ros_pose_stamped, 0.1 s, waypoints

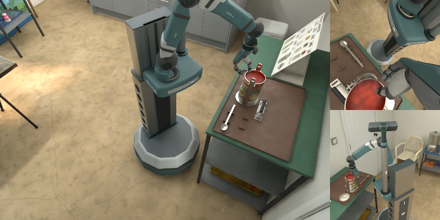R 304 340 1004, 45 29 -84, -67 -51 -54, 23, tips 15 28 124, 21 66 125, 4 66 125. Base. Camera 844 -477 1841, -53 30 -79, 54 84 -4
pose: {position: {x: 0.3042, y: 0.3403, z: 1.0042}, orientation: {x: -0.856, y: 0.433, z: -0.141, w: 0.243}}
gripper: {position: 0.0231}
thumb: {thumb_x: 0.0154, thumb_y: 0.0277, thumb_z: 0.1242}
index: {index_x: 0.0213, index_y: 0.0660, index_z: 0.1251}
middle: {middle_x: 0.0038, middle_y: 0.0655, middle_z: 0.1250}
base: {forward: 0.0000, left: 0.0000, turn_left: 0.000}

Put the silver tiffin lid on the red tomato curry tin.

pose: {position: {x: 0.3041, y: 0.3403, z: 1.0132}, orientation: {x: -0.856, y: 0.433, z: -0.141, w: 0.243}}
gripper: {position: 0.0237}
thumb: {thumb_x: 0.0153, thumb_y: 0.0278, thumb_z: 0.1242}
index: {index_x: 0.0213, index_y: 0.0671, index_z: 0.1247}
middle: {middle_x: 0.0038, middle_y: 0.0656, middle_z: 0.1250}
